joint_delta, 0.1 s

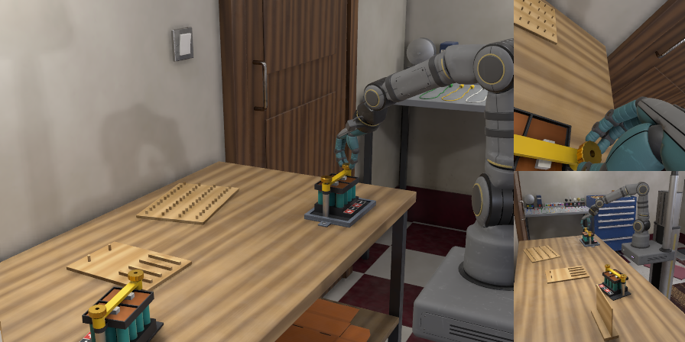R joints 61 -5 39 118 -6 30 15, 451 -151 105, 0 0 -100, 85 -52 0, 19, tips 13 23 104, 21 54 105, 5 55 105. Torso joints 424. Base. Camera -134 1259 573, 49 -82 -30, -86 -51 -3

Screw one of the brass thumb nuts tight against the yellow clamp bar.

R525536602467235614938485t503512496i498493498m500495498 B500500500
